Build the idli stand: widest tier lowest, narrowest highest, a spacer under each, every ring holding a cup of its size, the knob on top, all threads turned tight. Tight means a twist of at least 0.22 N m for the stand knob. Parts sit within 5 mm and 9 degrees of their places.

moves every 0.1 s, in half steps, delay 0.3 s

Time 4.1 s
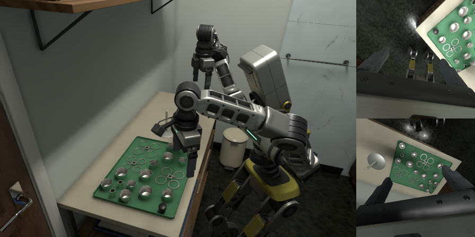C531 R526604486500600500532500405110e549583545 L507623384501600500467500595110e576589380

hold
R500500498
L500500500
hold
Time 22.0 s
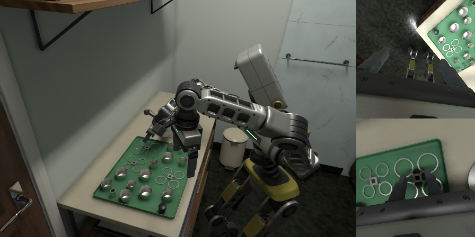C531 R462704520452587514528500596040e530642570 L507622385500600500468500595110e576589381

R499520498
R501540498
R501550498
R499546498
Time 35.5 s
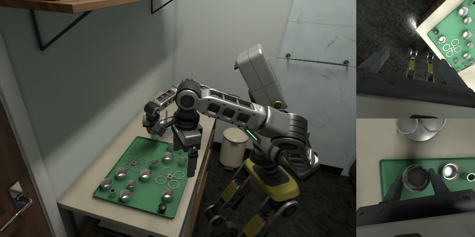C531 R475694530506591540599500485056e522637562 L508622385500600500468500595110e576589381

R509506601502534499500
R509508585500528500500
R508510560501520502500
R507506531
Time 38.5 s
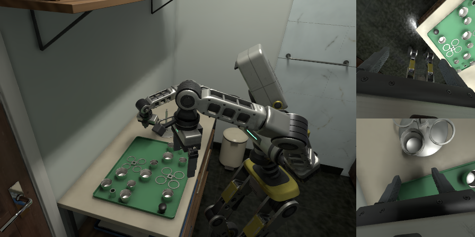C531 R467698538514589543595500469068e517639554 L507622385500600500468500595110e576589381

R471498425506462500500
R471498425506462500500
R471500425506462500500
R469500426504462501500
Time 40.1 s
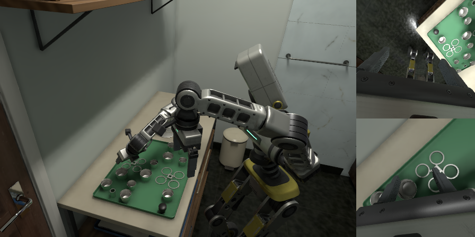C531 R440699469456580542569500572071e507642501 L507622385500600500468500595110e576589381

R498500501498500501500
hold
R500502500
R502516499
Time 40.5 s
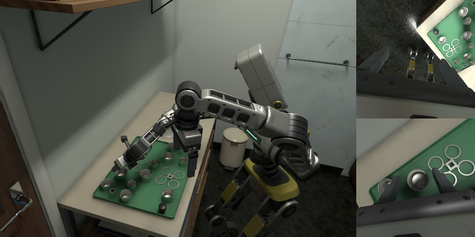C531 R438701464453579540564500577071e508643498 L507622385500600500468500595110e576589381

R502532499
R502540499
R500536500
R500528500
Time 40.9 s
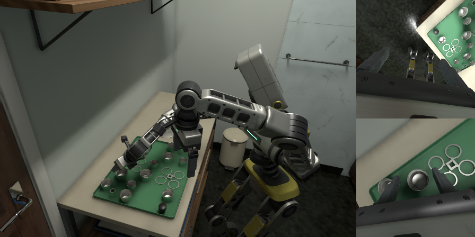C531 R438703464453579539564500577071e508645498 L508622385500600500468500595110e576589381

R500518500
R500510500
R500504500
hold
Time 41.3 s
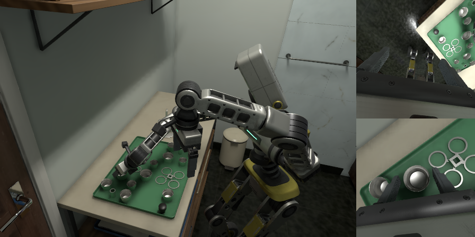C531 R438710464453579539564500577071e508649496 L507622385500600500468500595110e576589381

R500500500500500500476
R500500500
hold
hold
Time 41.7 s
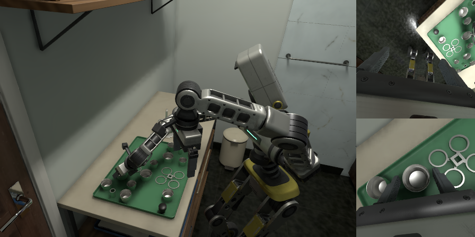C531 R438711464453579539564500577071e508649496 L508622385500600500468500595110e576589381

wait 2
R500474500
R501446504500498500500
R502430529500490500500e489442557
R503432557500482500500e487438595
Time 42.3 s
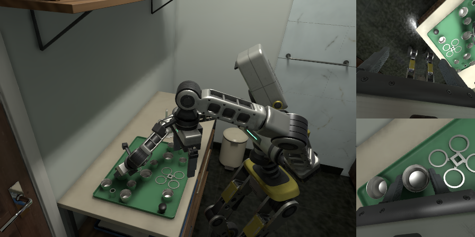C531 R438711464453579539564500577056e508648497 L507622385500600500468500595110e576589381

R505446586499474498500
R506460598499468498500
R510470603500466500500
R512474603500464500500
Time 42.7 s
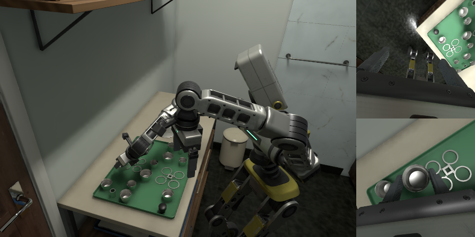C531 R439697472449579535556500583056e506636515 L507622385500600500468500595110e576588381

R514478602500462500500
R515480602500462500500
R515482600500462500500
R514484598500462500500e574510604
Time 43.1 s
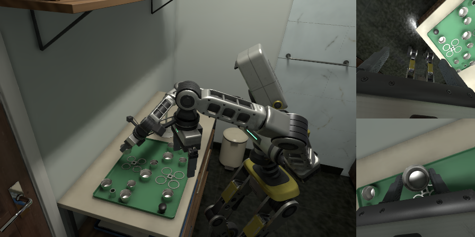C531 R441690493442579520533500594056e513632545 L507622385500600500468500595110e576589381

R516486595502460499500e579514592
R519488592502460499500
R521490592500462500500
R521490592500462500500
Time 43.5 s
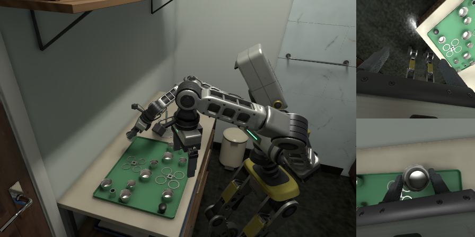C531 R444687515438579503505501600056e529635568 L507622385500600500468500595110e576589381

R524490593500460500500
R525492593502460499500
R530496593502460499500
R534500594502460499500
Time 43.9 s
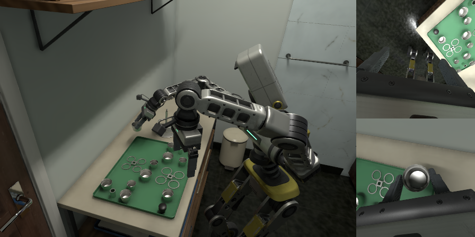C531 R449684534440579485476501597056e546642581 L508622385500600500468500595110e576589381

R539502595500460500500
R542506594501460502500
R553512593501460502500
R561520587502462499500
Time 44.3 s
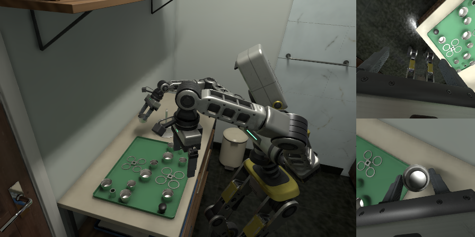C531 R456684554447579469450501586056e557646586 L507622385500600500468500595110e576589381

R572532572502464499500e533520506
R579542553502466499500e539526506
R572542528500472500500e538528504
R558538507500480500500e532522504
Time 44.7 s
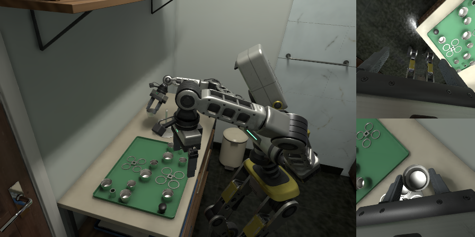C531 R468687574458579455428500569056e563650588 L508622385500600500468500595110e576589381

R532522495
hold
hold
R498500501
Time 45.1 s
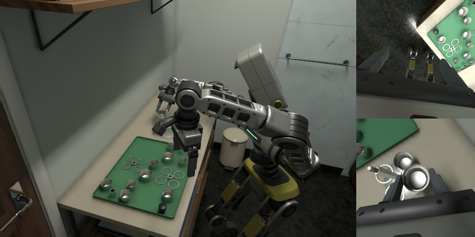C531 R482695579466579448417500555056e571654588 L508622385500600500468500595110e576588381

R500502500
R499514498
R499528498
R499538498
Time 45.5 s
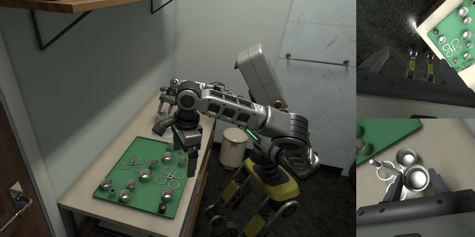C531 R482695578466579448417500555056e571654588 L507622385500600500468500595110e576588381

R500542500
R500534500
R500522500
R500512500
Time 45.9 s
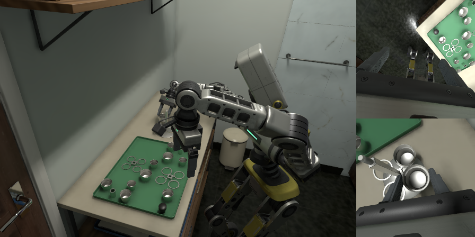C531 R482702578466579448417500555056e570654588 L507622385500600500468500595110e576588381

R500506500500498500510
hold
hold
hold
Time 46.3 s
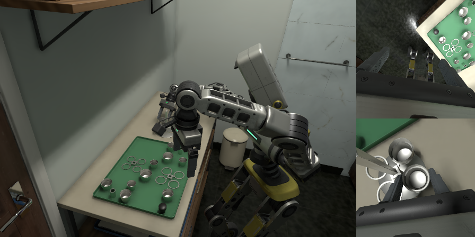C531 R482706578466579448417500555056e570654588 L507622385500600500468500595110e576588381

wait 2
R507478511
R515452525
R525430537502502499500
R530414540502504499500e519506501
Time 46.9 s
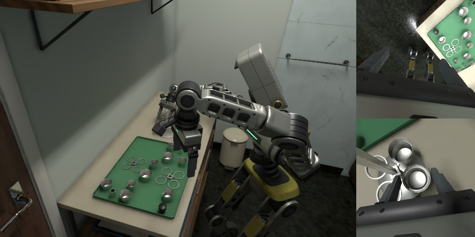C531 R482705579466579448416500554066e570654588 L507622385500600500468500595110e576588381

R528404527501510498500e519506501
R524402506501514498500e515502502
R515418465503516497500
R503438429503518497500
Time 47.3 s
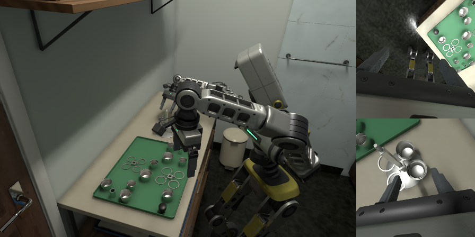C531 R488687586465579450418500558066e574655589 L508622385500600500468500595110e576588381

R494464404503518495500
R488482395503520495500
R485498392503520497500e492496500
R483506393503520497500e479492500
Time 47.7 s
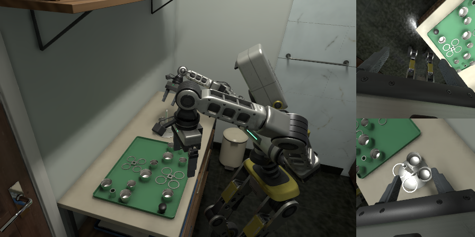C531 R489673573461581457426500568066e578655589 L508622385500600500468500595110e576589381

R481512393503522495500e466486499
R481516393503522495503e456480498
R480518396501522496500
R480520398501522496500
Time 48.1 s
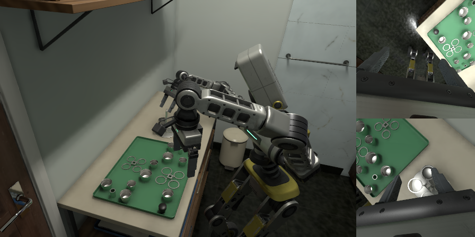C531 R486674551457584467438500578066e574652589 L508622385500600500468500595110e576589381

R480522398503524495500
R480524396503524495500
R480526396500522494500
R480528398500522494503
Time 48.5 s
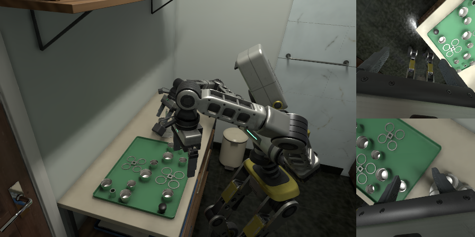C531 R481678528455586476451499587069e560646587 L508622385500600500468500595110e576589381

R479530400501522496500
R479530400501522496500e401470428
R479532400500522494500
R478532398501522496500
